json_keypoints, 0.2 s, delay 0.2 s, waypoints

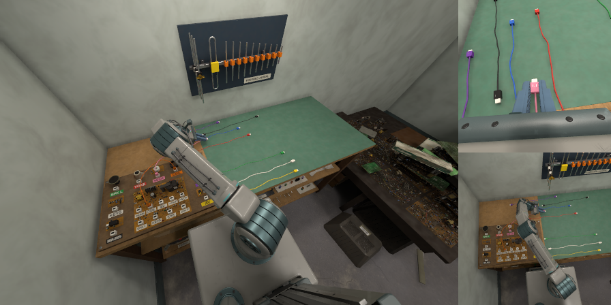R 677 22 48, -4 -79 -61, -100 6 -2, 13. Base. Camera -6 122 745, 58 -23 -78, -37 -93 0
{"arm": {"points": [681.2, 116.5, 121.0, 693.0, 20.5, 48.0, 660.2, 22.5, 47.5]}, "base": [0.0, 0.0, 0.000]}

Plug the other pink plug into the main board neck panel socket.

{"arm": {"points": [646.0, 115.6, 179.4, 660.1, 43.8, 83.8, 640.9, 48.0, 79.9]}, "base": [0.0, 0.0, 0.001]}
